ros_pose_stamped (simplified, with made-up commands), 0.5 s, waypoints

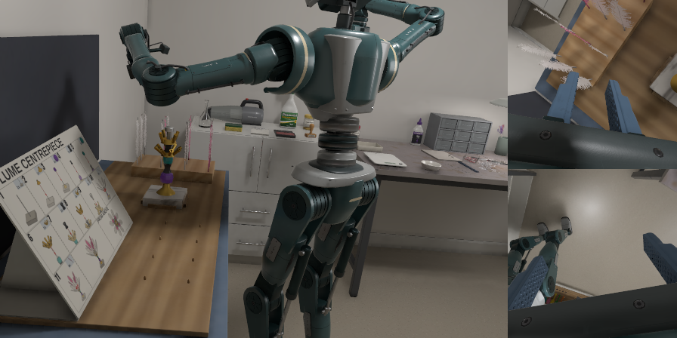R 314 -475 502, 0 0 -100, 0 -100 0, 110. L 487 352 323, 23 -44 -87, -88 29 -38, 32. Base. Camera -784 1070 548, 69 -66 -30, -66 -74 11
right_pose: {position: {x: 0.3135, y: -0.4748, z: 0.5023}, orientation: {x: -1.000, y: 0.001, z: -0.001, w: 0.000}}
right_gripper: {position: 0.1100}
left_pose: {position: {x: 0.4867, y: 0.3522, z: 0.3231}, orientation: {x: 0.540, y: -0.801, z: 0.255, w: 0.030}}
left_gripper: {position: 0.0322}
base: {forward: 0.0000, left: 0.0000, turn_left: 0.000}

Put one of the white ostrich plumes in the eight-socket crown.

right_pose: {position: {x: 0.3134, y: -0.4747, z: 0.5023}, orientation: {x: -1.000, y: 0.001, z: -0.001, w: 0.000}}
left_pose: {position: {x: 0.5240, y: 0.3532, z: 0.2898}, orientation: {x: 0.785, y: -0.564, z: 0.246, w: 0.069}}
